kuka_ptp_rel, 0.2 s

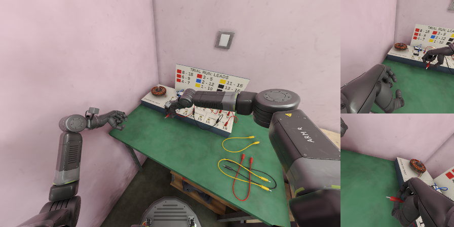R joints 88 19 -108 75 80 -34 36, 571 9 938, -9 15 -98, 86 52 0, 1, tips 17 35 106, 19 56 108, 6 45 63, -10 41 57, -22 41 52. L joints 13 24 10 111 57 -82 24, 463 234 988, 2 -67 -74, -100 -4 0, 11, tips 17 -28 106, 18 -66 108, 6 -43 74, -10 -40 66, -21 -39 60. Torso joints 364. Base. Head 0 45. Camera 76 1 1459, 70 0 -71, 0 -100 0

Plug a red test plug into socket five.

R: PTP_REL {A1 4.93, A2 -0.92, A3 -3.17, A4 0.95, A5 -8.26, A6 -6.69, A7 5.14}
R: GRIP(0.2)
R: SET_thumb({thumb_x 0.0, thumb_y 2.0, thumb_z -0.8})
R: SET_index({index_x 1.0, index_y -1.1, index_z -1.0})
L: PTP_REL {A1 0.01, A2 -0.01, A3 -0.02, A4 -0.05, A5 -0.01, A6 0.02, A7 -0.02}
L: GRIP(11.6)
